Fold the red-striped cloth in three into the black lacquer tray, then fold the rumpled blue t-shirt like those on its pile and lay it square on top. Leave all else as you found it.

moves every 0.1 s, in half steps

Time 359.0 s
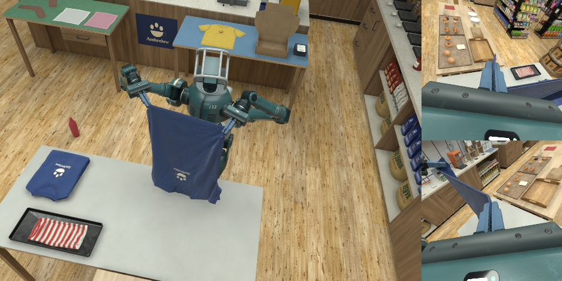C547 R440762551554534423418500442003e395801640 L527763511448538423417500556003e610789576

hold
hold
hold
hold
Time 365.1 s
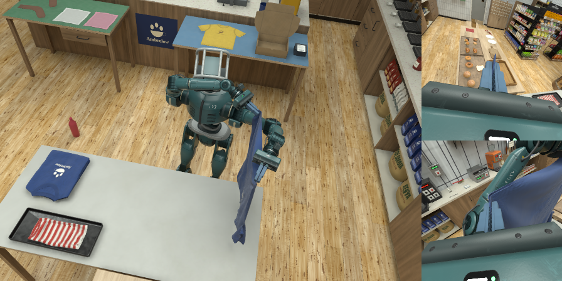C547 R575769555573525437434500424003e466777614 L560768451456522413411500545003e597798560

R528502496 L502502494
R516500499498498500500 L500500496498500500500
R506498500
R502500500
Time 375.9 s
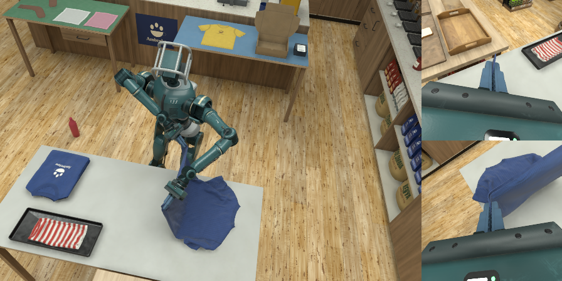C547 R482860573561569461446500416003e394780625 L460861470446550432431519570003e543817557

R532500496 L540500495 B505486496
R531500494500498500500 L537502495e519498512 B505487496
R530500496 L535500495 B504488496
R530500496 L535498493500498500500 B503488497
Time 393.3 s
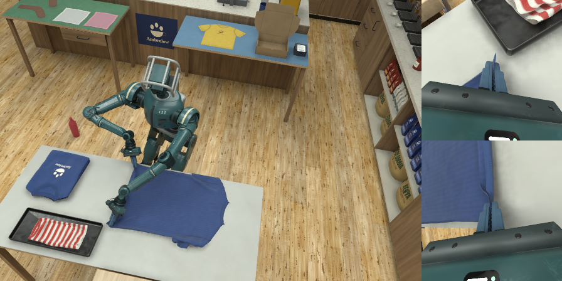C547 R399938590520582446404528507003e322881653 L378941485465568436440536571003e456874557

R502500500500506494500 L502498500
R504498500501510490500 L504496500502498498500
R506498500501514488500 L504494498504494498500
R506498500499518486500 L504492498504494498500
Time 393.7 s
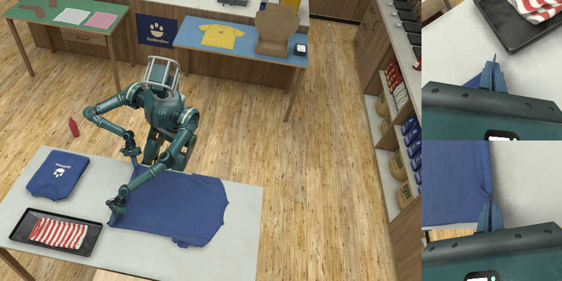C547 R400938590522581445407534514003e322883654 L379940485467569436439536571003e456873556

R508498503499522484500 L504492500504494496500
R508498503499524482500 L506490500506492496500
R508498501500524480500 L506490500506490496500
R508498501500526480500e503524512 L506492498506490496500
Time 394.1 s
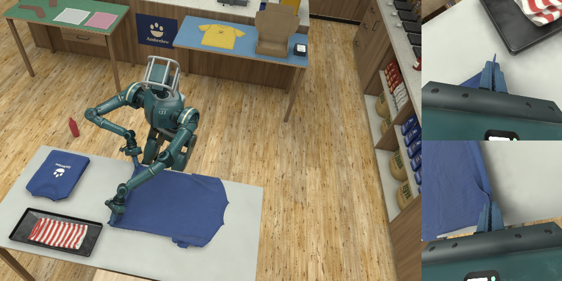C547 R402937590523578441416546529003e323889657 L380938485472573437435534568003e455872557

R506498500500526480500e505520510 L506494498506490496500
R506498500500522480500 L504496500506490498500
R504498502501520482500 L502498500504490496500
R500500502501522484500 L502502500500498494500
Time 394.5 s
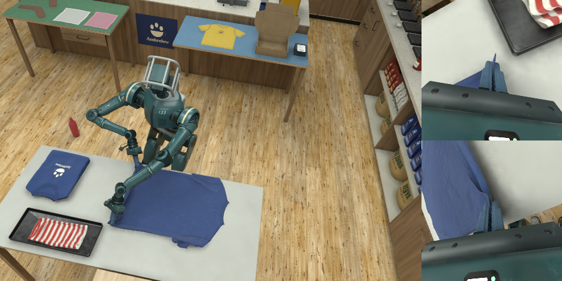C547 R403937590523574437430558543003e324894660 L381937485479576439431533565003e452872559

R498502502503522486500 L500502500497508492500
R496504502503522484500 L498502500493512489500
R494506502503522484500 L494504500491514489500
R492506503503522484500 L492506501489516487500
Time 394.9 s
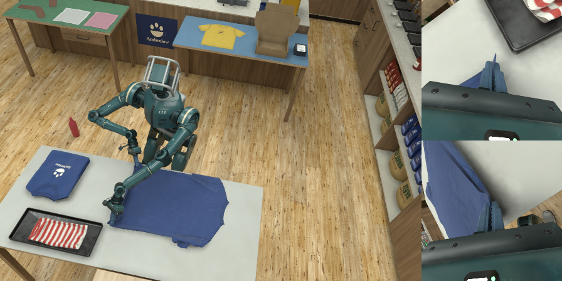C547 R402938590521573435446564555003e325898663 L380938485479575437439540568003e451872559

R492508503505522484500 L492506499489518487500
R492508503505522484500e503512512 L492506499491516487500
R492508501503522486500e503512512 L492506499491516487500
R492508501503518488500e503512512 L492506501493514489500
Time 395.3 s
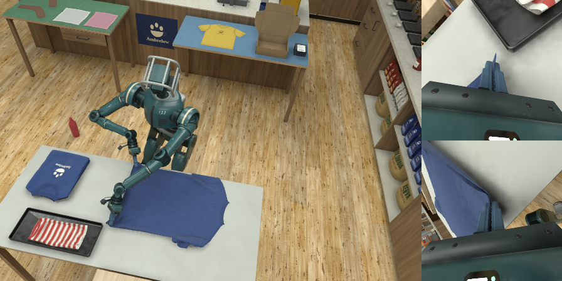C547 R400939591518573434463567564003e326902666 L378939485478572434452551572003e449874560

R494508504503514490500e501510512 L494504502493512491500
R496506502501510492500 L496504500494508494500
R498502500500506494500 L498502500496506496500
hold
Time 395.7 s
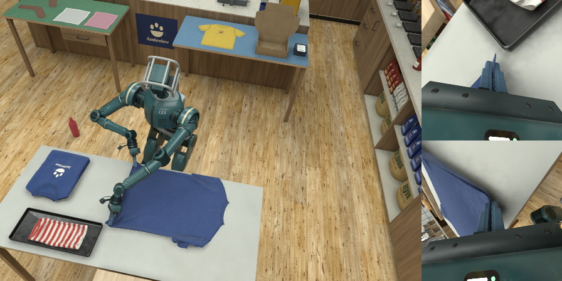C547 R399940591518573433473569568003e326903668 L377940485477571433460556573003e448874561

hold
R500500502
hold
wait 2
R500500500500502500500 L498502498500500500510
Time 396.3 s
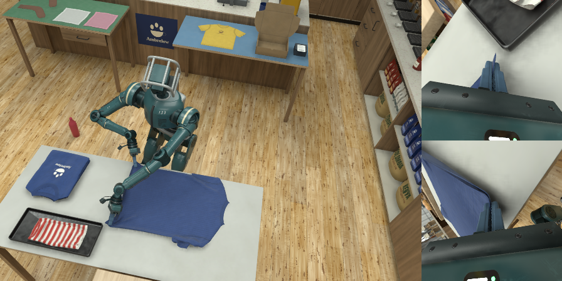C547 R399940591518573434473568568003e326903668 L377940485477571433460556573003e449874561

R498502500 L498502500500500500507
hold
hold
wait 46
L500500500500500500509
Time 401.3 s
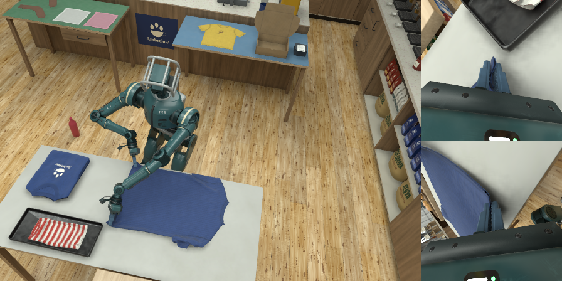C547 R399941591517573433474568568003e326903668 L377940485477571433460556573010e448875561

R500502500
R498502502 L498500502500500500516
R498502502
R498502500 L500496504
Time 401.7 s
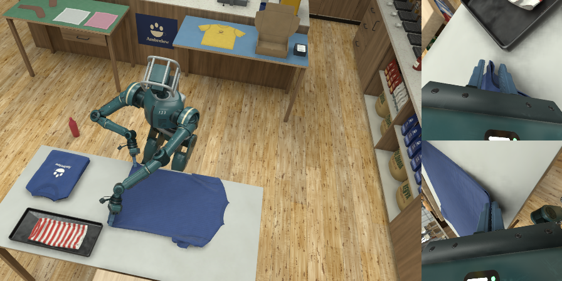C547 R399941591517573433474569568003e326903669 L377940485477571433460556573028e448875561

L501488508
R498502500 L503476510500500500503
L507466515
L507458519e525450484
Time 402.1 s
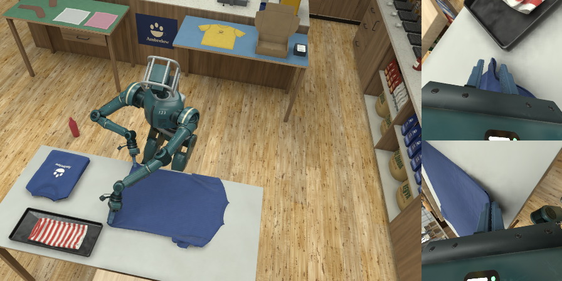C547 R398941591517573433474568568003e326903669 L377937487477571433460556573031e452869558

L508456523
L510458523500500500503
R500500502502500498500 L516464523502500502500
R500500500504502498500 L522466522504500504500
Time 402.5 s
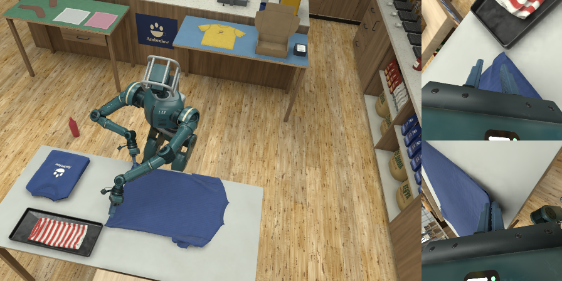C547 R398942591518573434474568568003e326903669 L380927492477571433460555573034e458859555

R500498500506504496500 L530468524503500508500
R502498500508504495500 L538470525503500510505
R502498502511504493500 L546470526505500512500
R500498502513506493500 L552470526507502517500
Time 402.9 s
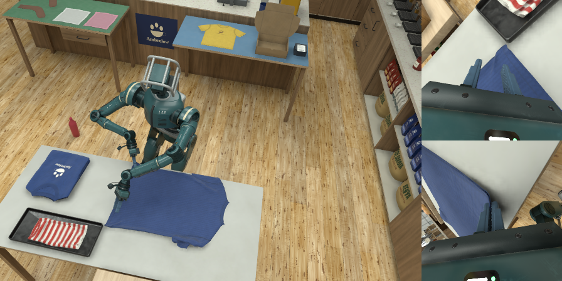C547 R399941592519576438479565573003e326903668 L388920498471570435456550574039e471852551

R500498502513506493500 L556472526507502517500
R502498500515506491500 L558474527507500519504
R502498500515506491500 L560474527507500519500e590486501
R502498502513506493500 L560476525509502519500e590488507
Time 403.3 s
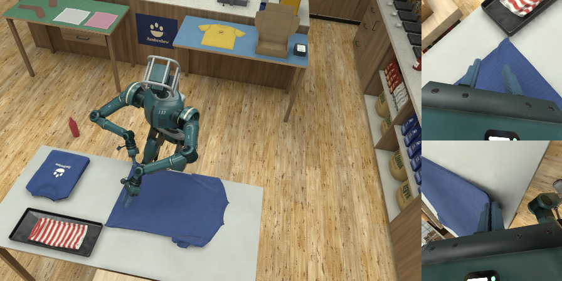C547 R399941592521581445486558580003e326902665 L401914504461569439450540577043e492848550

R500498502513506493500 L556478522509502517500
R500498502513506493500 L556480522507502517504
R502498502511506493500e497492490 L558482525509502515500
R502498502511506493500 L562482525513502515500
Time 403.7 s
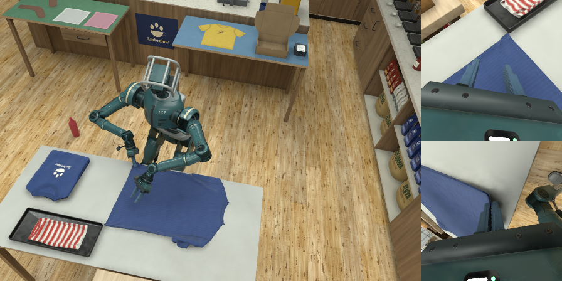C547 R399940592523584452493551586003e326901663 L414909509452567444446528580047e511848553

R500498502511504493500 L566482525513504517500
R500500500511504493500 L570484527515504519504
R500500500510506495500 L574484528515504517500e594514551
R500498502513506493500 L574484528515504517500e592522559
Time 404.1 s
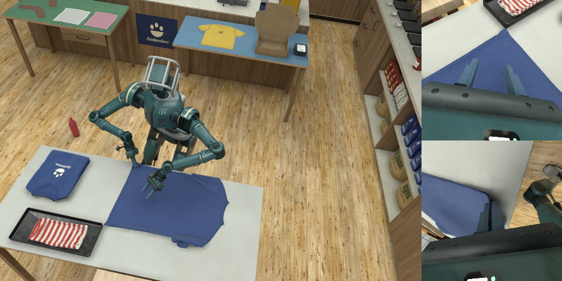C547 R399940593525587458498544590003e326900662 L429905515441565452446512583051e531851562

R500498504513506493500 L574482526515504519500e585538565
R500500502510504495500 L570484524515504519505
R500500500508504495500 L564486523513506517500
R500500502508504495500 L559488521511504515500
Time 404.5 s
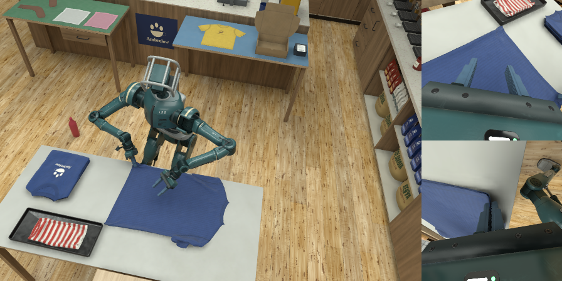C547 R399940593528589464503537593003e326899661 L444902520431561461448496585056e549860577

R500500502508504495500 L551488516511504513500
R498500502506504496500 L541492513509504509504
R498500500504502498500 L527496510506502506500
L515498507
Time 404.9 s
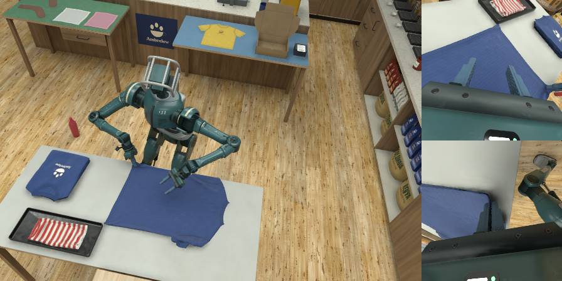C547 R399940593530590467506532594003e326899660 L453899523426558466450487586060e555865587

R500500500502500498500 L506498502502500502500
hold
hold
hold
hold
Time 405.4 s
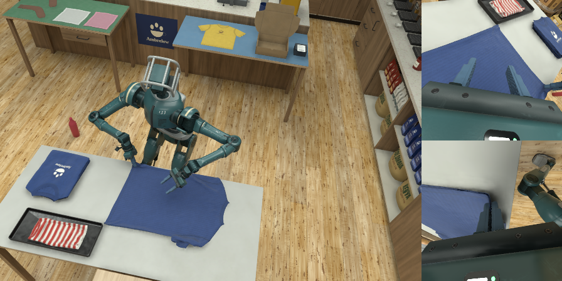C547 R399940593531590468507531595003e326899660 L454899524425557466450485585060e556865588

R496500502 B499501502
R490500505500502500500 B499503504
R483500507500504500500 B498504507
R477500508500504500500 B498506509
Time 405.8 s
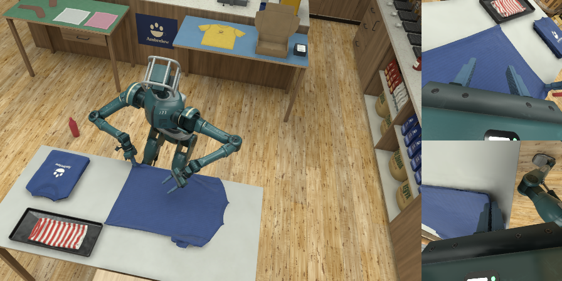C547 R399940593531590468507532595003e326899661 L457899524426557465449485585060e558865589

R473500510500504500500 B497507511
R469500512500506502500 B496508513
R465500513500506500500 B495509515
R461498515500506500500 B495510517
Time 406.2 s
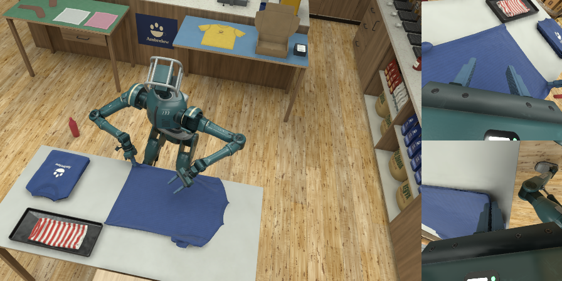C547 R399940594530590468507532595003e327897663 L465899524427557463446485583060e564865593

R455500515500508500500 B495512519
R453500516500508500500 B495513520
R450500518500508500500e478474548 B494513521
R448500520500510500500e480470549 B493513522
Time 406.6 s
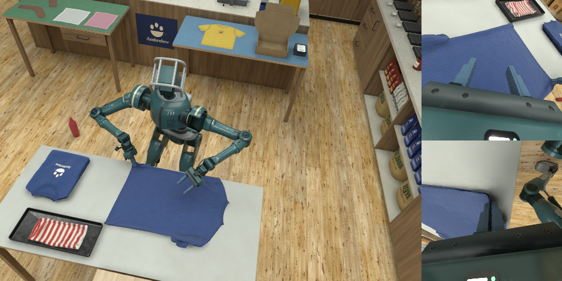C547 R399940593531590468507532595003e329893664 L481899525429557458441485579060e575865599

R446500522500510500500 B493514523
R444500520500510500500 B493515523
R444500520502510500500 B494515523
R446500522502510500500 B494514523
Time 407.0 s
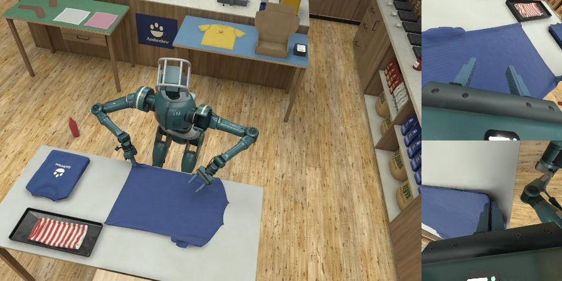C547 R399940593531590467507532595003e332887667 L496899527432557454436485576060e586865608

R446500520500508500500 B493514523
R446500520500508500500 B493514523
R448500520500510500500 B494514522
R452500518500508502500 B494512520
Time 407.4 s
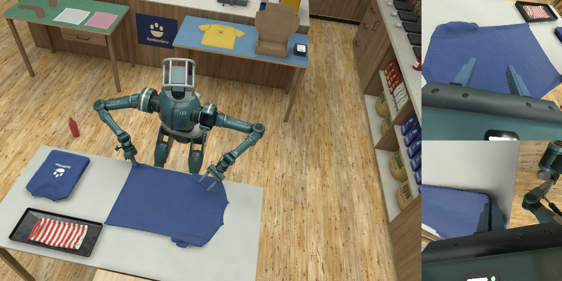C547 R399940593531590468507532595003e336880670 L514899530436557449430485570060e596865617

R453502516500508500500 B494512519
R457500517500508500500 B495511518
R461500513500508500500 B496510517
R465500511500506500500 B496509515
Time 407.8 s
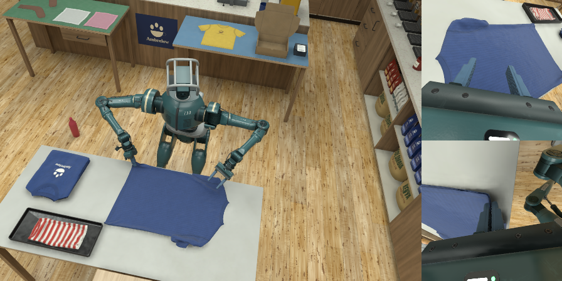C547 R399940594530590467507532595003e340874671 L525899534439557446427485567060e604865625

R469500512500504500500 B496508513
R475500510500504500500 B497507510
R481500507 B498505508
R488500503500502500500 B498503506
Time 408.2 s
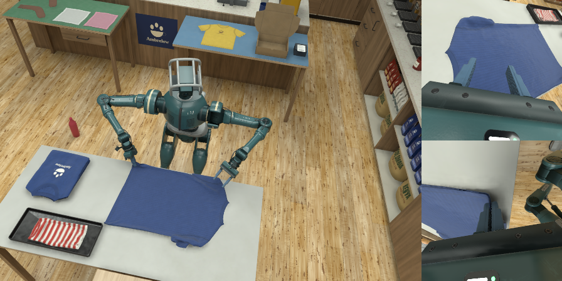C547 R399940593531590468507532595003e343870672 L534899536441557443425485564060e609865630

R492500503 B499502503
hold
hold
hold
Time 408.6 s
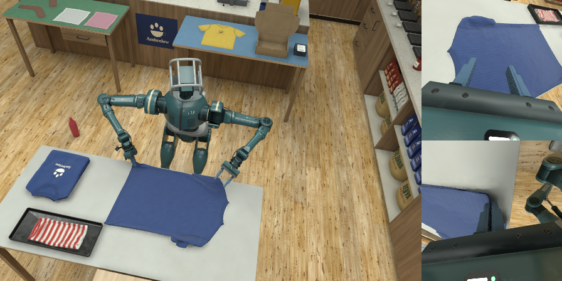C547 R399940593530590467507532594003e343869672 L536899537441557443424485564060e609865631

R500500500
hold
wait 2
R500498500 L500504500
Re500506502 L500510500e500510500
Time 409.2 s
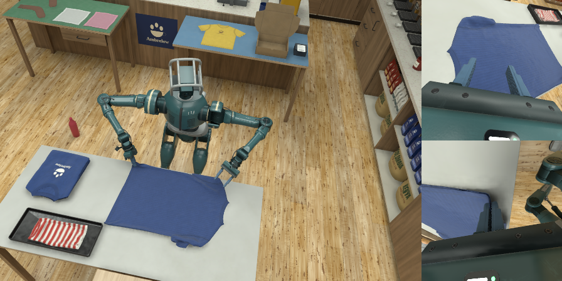C547 R399940593530589467507532594003e343869672 L535899537441557443424485564060e609865631

Re500512506 L500518500e500522500
Re500518506 L500526500e500528500
Re499520508 L500530500e500532500
Re499524508 L500534500e500536500
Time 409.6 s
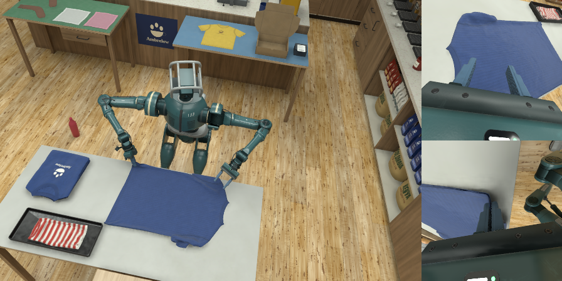C547 R399940593530589467507532594003e343873673 L535904537441557443424485564060e609871631

R500498500e499526508 L500536500e500538500
Re500528506 L500538500e500538500
Re500530506 L500538500e500538500
Re500530506 L500536500e500538500
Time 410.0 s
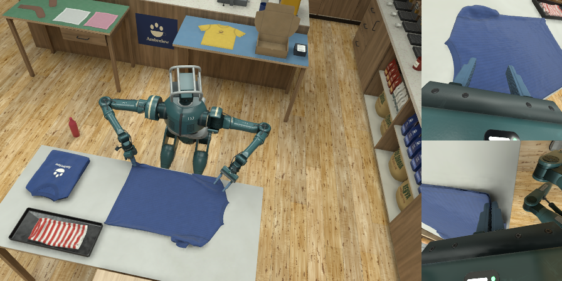C547 R399940593530590467507532594003e343879675 L535912537441557443424485564060e609879631

Re500524504 L500530500e500532500
Re500520502 L500522500e500524500
R500502500 L500518500e500516500
Le500510500
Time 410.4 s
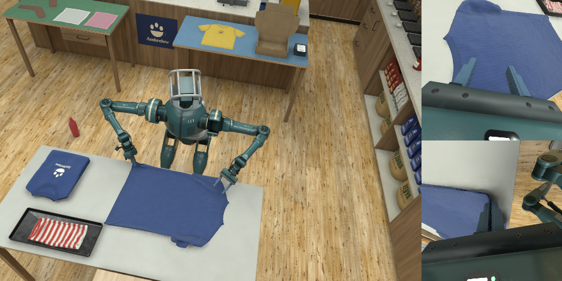C547 R399940594530590468507532595003e343883675 L535919537441557443424485564060e609885631

hold
hold
L500502500
hold
hold
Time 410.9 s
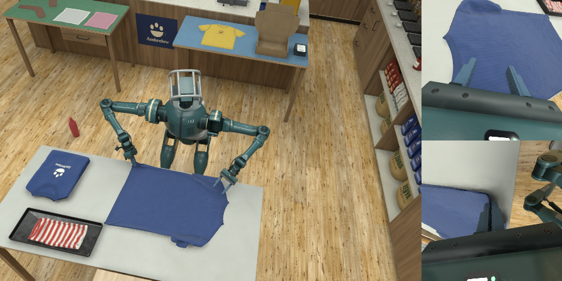C547 R399940594530590467507532594003e343884675 L535919537441557443424485564060e609885631

hold
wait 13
Re500500498 Le500490500
hold
hold
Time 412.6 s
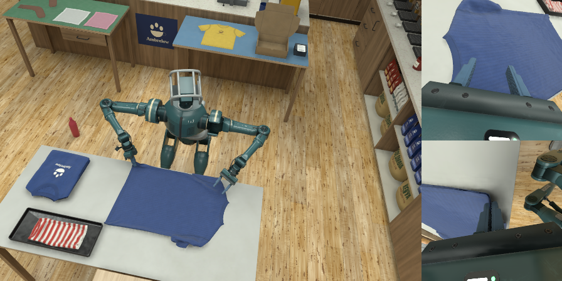C547 R399940594530590468507532595003e343884675 L535920537441557443424485564060e609884631

Re500502500 Le500490500
L502500500
hold
Re500502500 Le500490500
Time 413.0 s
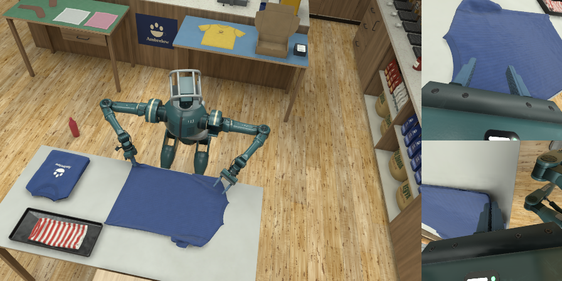C547 R399940594530590468507532595003e343884675 L535919537441557443424485564060e609883631

L500498500
hold
Re500502500 Le500490498
hold
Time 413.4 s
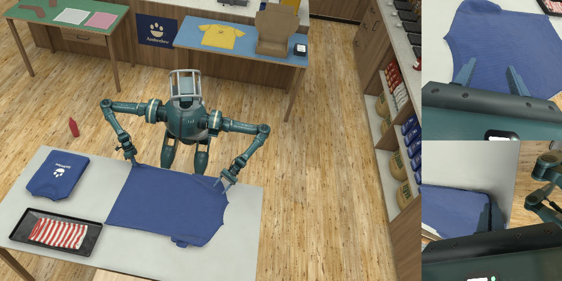C547 R399940593530590467507532594003e343884675 L535919537441557443424485564060e609881631

hold
Re500502500 Le500488498
Re498500500
L500502500500500498500
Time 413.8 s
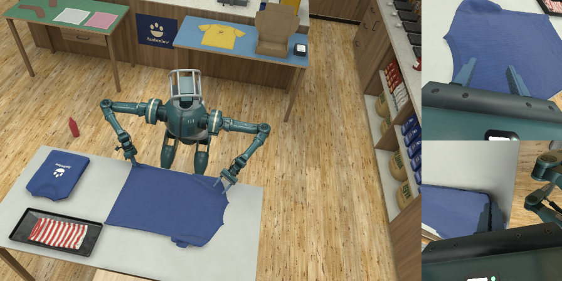C547 R399940594530590468507532595003e344885675 L535919537441557443424485563060e609879631

Re500502500 Le498488498
Re498500502
Re498498500 Le498486498
hold
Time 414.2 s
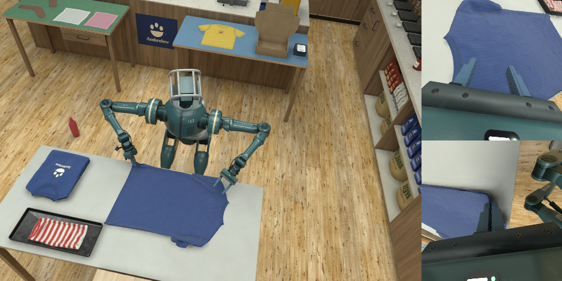C547 R399940594530590468507532595003e344884675 L535919537441557443424486563060e609876630

L501502510500502502500e498480506
Re498500500 L502500520500502504500e499470518
L507502535500502506500
L515500545499502510500
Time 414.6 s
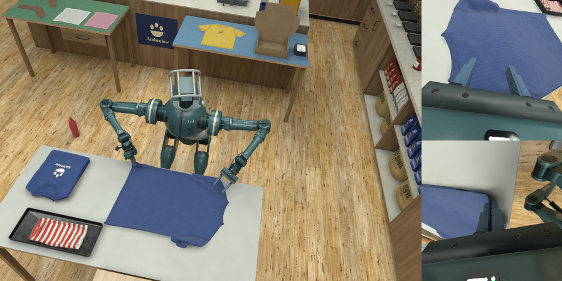C547 R399940593530590467507532594003e343884675 L536919541439556443425484564060e609870634

L519502560501502512500
L521502568501502512500
L520502576499504514500
L520502580499504516500
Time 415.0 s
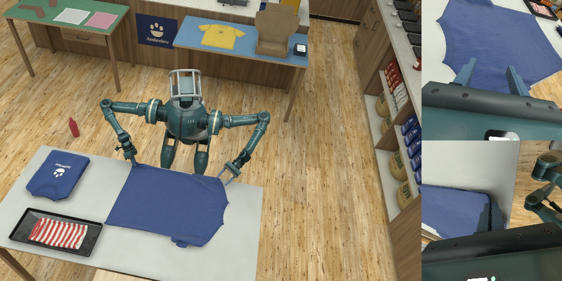C547 R399940593530590467507532594003e344884675 L541920555433550444428477566060e609867650

L520504580501506518500
L518504578501506518500
L517504569501506516500
L513506563501504514500
